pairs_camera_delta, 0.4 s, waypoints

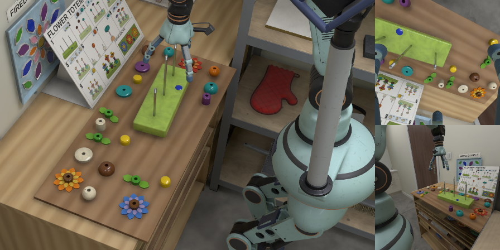R -37 -187 1618, -8 67 74, -47 63 -62, 142, tips 0 -82 147, 71 41 147, -71 41 147. Base. Camera 1378, 8 -67 -74

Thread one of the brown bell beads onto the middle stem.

position x=-4 y=+1 z=+1 rotation rx=+0.0 ry=+0.2 rz=-0.2 | base forward=+49 left=+42 turn_left=+0.0
